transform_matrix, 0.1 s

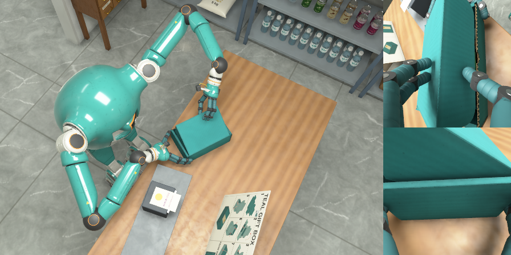R 403 90 40, 34 83 -44, 93 -38 0, 126, tips 0 -86 138, 12 87 138, -12 85 140. L 410 244 136, 22 -72 -66, -75 30 -59, 44, tips 0 31 144, 12 -29 146, -12 -31 146. Base. Camera 803 -440 1572, -25 37 -89, 79 61 4
right matrix: 0.167 0.927 0.336 0.403 0.406 -0.375 0.833 0.090 0.899 -0.002 -0.439 0.040; gripper: 0.126; thumb: 0.000 -0.086 0.138; index: 0.012 0.087 0.138; middle: -0.012 0.085 0.140
left matrix: -0.620 -0.753 0.220 0.410 -0.622 0.302 -0.722 0.244 0.477 -0.585 -0.656 0.136; gripper: 0.044; thumb: 0.000 0.031 0.144; index: 0.012 -0.029 0.146; middle: -0.012 -0.031 0.146
base: 0.000 0.000 0.000

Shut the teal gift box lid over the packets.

right matrix: 0.163 0.929 0.331 0.402 0.408 -0.369 0.835 0.091 0.898 -0.001 -0.439 0.041; thumb: 0.000 -0.077 0.143; index: 0.012 0.079 0.142; middle: -0.012 0.072 0.146
left matrix: -0.658 -0.702 0.271 0.409 -0.607 0.282 -0.743 0.245 0.446 -0.653 -0.612 0.125; gripper: 0.028; thumb: 0.000 0.028 0.144; index: 0.012 -0.028 0.146; middle: -0.012 -0.028 0.146
